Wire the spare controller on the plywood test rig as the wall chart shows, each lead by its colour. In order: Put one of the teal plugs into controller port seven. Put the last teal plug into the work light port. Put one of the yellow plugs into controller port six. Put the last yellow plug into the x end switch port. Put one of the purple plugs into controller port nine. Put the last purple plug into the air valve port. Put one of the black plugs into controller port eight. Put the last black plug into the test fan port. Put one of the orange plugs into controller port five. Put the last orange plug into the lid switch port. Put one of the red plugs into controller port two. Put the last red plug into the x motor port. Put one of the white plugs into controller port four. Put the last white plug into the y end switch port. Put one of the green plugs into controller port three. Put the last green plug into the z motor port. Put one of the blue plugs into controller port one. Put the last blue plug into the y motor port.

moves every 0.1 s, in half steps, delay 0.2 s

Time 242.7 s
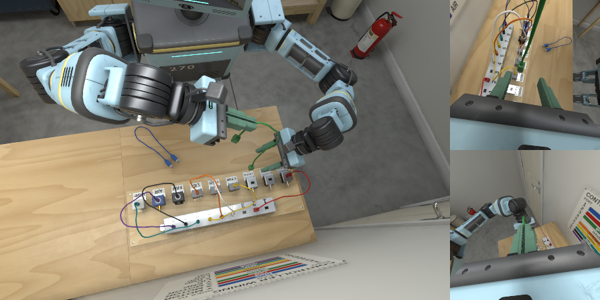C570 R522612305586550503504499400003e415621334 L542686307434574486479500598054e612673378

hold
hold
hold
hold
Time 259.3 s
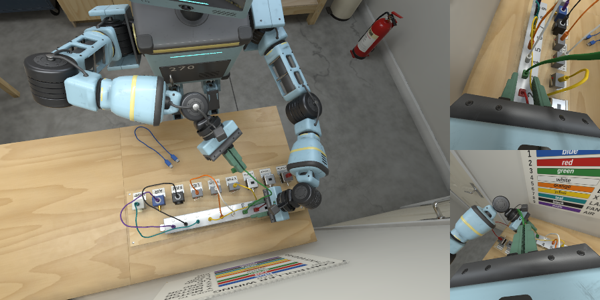C570 R525663295563550441432500427003e414623333 L542724273435574486479500598030e585685357

L524422539501486498500
L492428553501484498526
L465434564501482498500
L447440568500480500500
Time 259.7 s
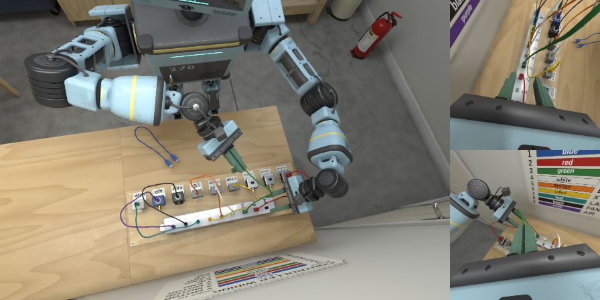C570 R525663295563550441432500427003e414623333 L553706278436575482473500596043e597678364

L437446569500480500500e540482537
L440452565499482502500e529476528
L444458559500482503500
L452466547500484503500
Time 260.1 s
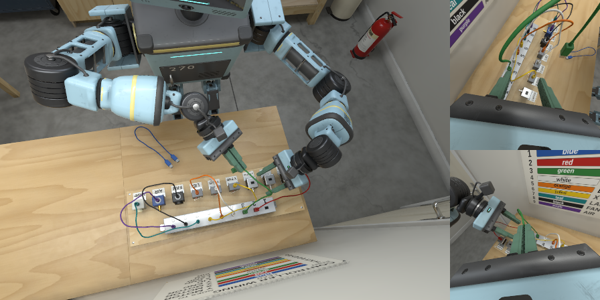C570 R525663295563550441432500427003e414623332 L543693292440575472459501591056e608675373

L468480531500490503500
L483488517502494501500
L493494507
L496498502500500500500
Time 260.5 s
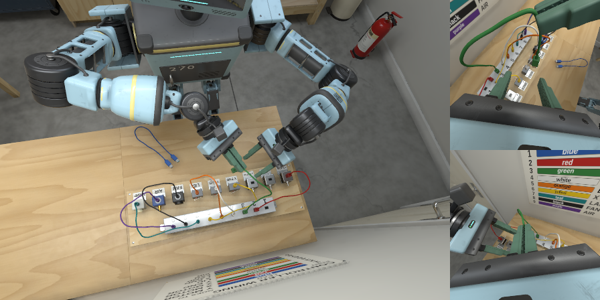C570 R525663295563550441432500427003e414623333 L534685302443574465448500586056e611672377

hold
hold
hold
L492502497505502503492
L480504493509506509484
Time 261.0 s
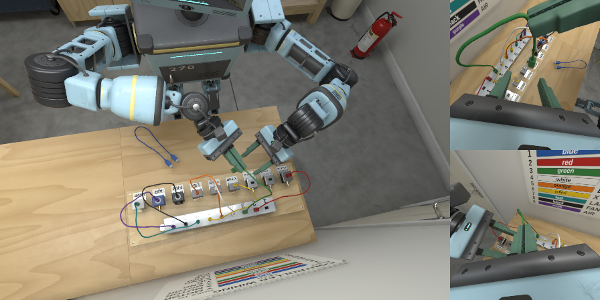C570 R525663295563550441432500427003e414623333 L533684303443575465447500585056e611671377

L465508488514510512500
L454508485517510514500
L455508483514508512500
L463508486509506509500
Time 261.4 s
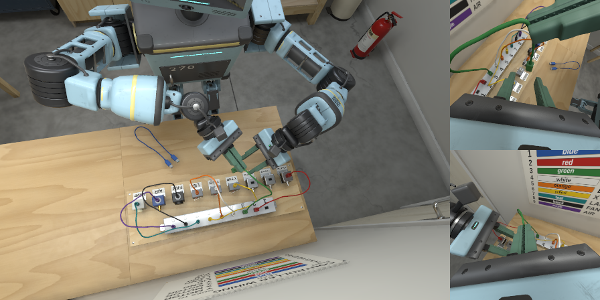C570 R525663295563550441432500427003e414623333 L528685302438573472451492587040e608673373

L475508490
L486504492
L492502497500500500500
hold
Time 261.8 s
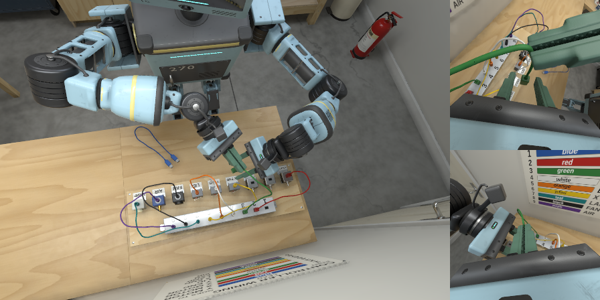C570 R525663295563550441432500427003e414623333 L520687299432571480456483588040e602675367

hold
L501500498500500500460
hold
L500500500
